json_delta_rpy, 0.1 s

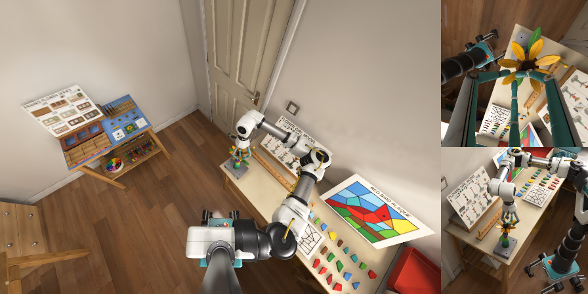R 468 -123 294, -10 -2 -99, 53 -85 -4, 15, tips 0 -17 199, 7 4 197, -15 8 199. Base. Camera 52 -6 1155, 49 1 -87, 2 -100 0

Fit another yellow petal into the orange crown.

{"arm": {"position": {"x": -0.1, "y": 0.0, "z": -2.0}, "grip": 0.00}}
